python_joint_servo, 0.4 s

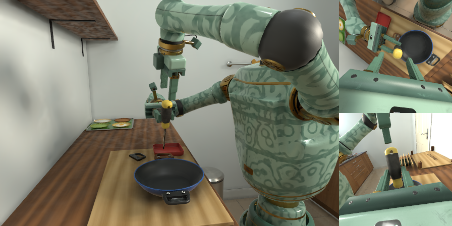R joints 71 43 -59 114 -61 40 -65, 476 3 233, 0 100 -7, 100 0 -1, 32. L joints 130 32 -86 96 -84 97 -132, 476 43 324, -1 -43 -90, -14 89 -43, 62. Torso joints 222. Base. Camera 621 698 384, -22 -96 -19, -97 22 -1
right.servo_j([1.234, 0.755, -1.028, 1.982, -1.064, 0.695, -1.138])
right.gripper.move(0.032)
left.servo_j([2.270, 0.552, -1.503, 1.679, -1.474, 1.692, -2.312])
left.gripper.move(0.062)
torso.move(0.222)
base.move(0.000, 0.000, 0.000)

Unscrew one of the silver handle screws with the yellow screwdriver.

right.gripper.move(0.022)
left.servo_j([2.211, 0.547, -1.522, 1.747, -1.519, 1.612, -2.256])
base.move(0.000, 0.000, 0.001)
